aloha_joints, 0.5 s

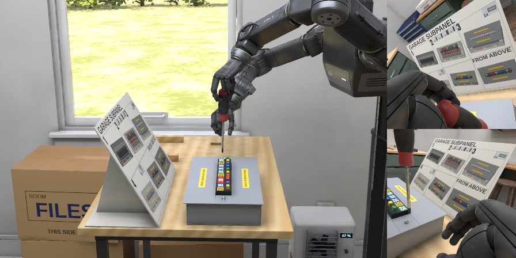R joints 62 41 -85 109 35 -32 79, 511 10 114, -3 59 -81, 94 28 17, 18, tips 13 24 104, 20 54 105, 5 55 105, -8 34 56, -18 33 50. L joints 127 30 -127 110 76 -70 103, 543 140 262, 0 1 -100, -92 -40 0, 26, tips 13 -20 104, 20 -59 105, 5 -58 105, -8 -36 47, -18 -35 43. Torso joints 751. Base. Camera 861 1698 619, -14 -95 -27, -99 15 -1
[2.217, 0.525, -2.212, 1.918, 1.334, -1.227, 1.795, 0.32, 0.013, -0.020, 0.104, 0.020, -0.059, 0.105, 0.005, -0.058, 0.105, -0.008, -0.036, 0.047, -0.018, -0.035, 0.043, 1.082, 0.713, -1.481, 1.896, 0.609, -0.556, 1.384, 0.22, 0.013, 0.024, 0.104, 0.020, 0.054, 0.105, 0.005, 0.055, 0.105, -0.008, 0.034, 0.056, -0.018, 0.033, 0.050, 0.751, 0.000, 0.000, 0.000]

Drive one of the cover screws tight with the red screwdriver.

[2.213, 0.531, -2.217, 1.954, 1.314, -1.231, 1.827, 0.14, 0.014, -0.040, 0.098, 0.019, -0.050, 0.104, 0.005, -0.047, 0.101, -0.009, -0.036, 0.047, -0.017, -0.034, 0.043, 1.082, 0.713, -1.481, 1.896, 0.609, -0.556, 1.384, 0.22, 0.013, 0.024, 0.104, 0.020, 0.054, 0.105, 0.005, 0.055, 0.105, -0.008, 0.034, 0.056, -0.018, 0.033, 0.050, 0.751, 0.000, 0.000, 0.000]
